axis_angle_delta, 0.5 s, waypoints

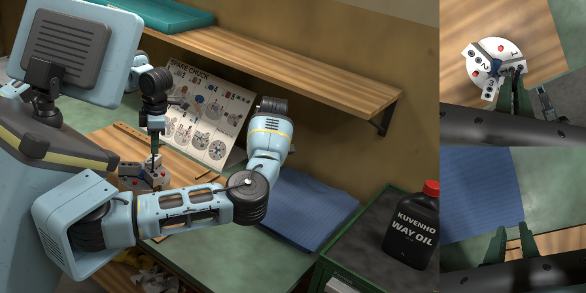R 600 -321 162, 0 -1 -100, -100 -1 0, 22. L 429 -55 192, 2 -2 -100, -63 -78 0, 6. Base. Camera -377 -901 893, 69 52 -50, 65 -75 11

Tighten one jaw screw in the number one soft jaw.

right position: 0.0 0.0 0.0
left position: 0.0 0.4 0.0; rotation: 0.00 0.00 1.00 68.0; gripper: 0.0
base: 0.0 0.0 0.0
